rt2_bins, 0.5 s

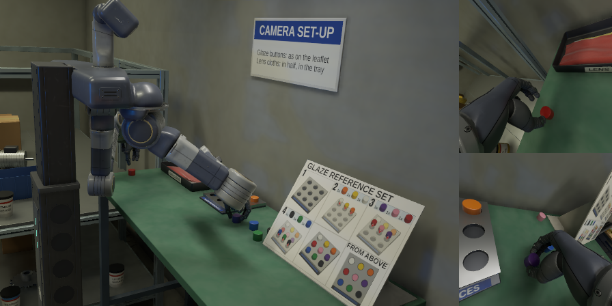R 452 -133 25, 9 -1 -100, 71 -70 7, 26, tips 15 25 124, 24 66 125, 7 67 125, -9 40 60, -21 40 54. L 287 491 70, 9 0 -100, -70 -71 -6, 43, tips 15 -18 125, 24 -76 126, 6 -76 126, -10 -40 66, -22 -39 60. Base. Camera -327 -1313 627, 51 82 -26, 86 -51 6

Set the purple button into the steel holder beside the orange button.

0 133 135 149 131 128 128 225 128 128 128 128 128 128 128 128 128 128 129 127 128 129 127 128 128 128 128 128 128 141 128 128 128 128 128 128 128 128 128 128 128 128 128 128 128 128 128 128
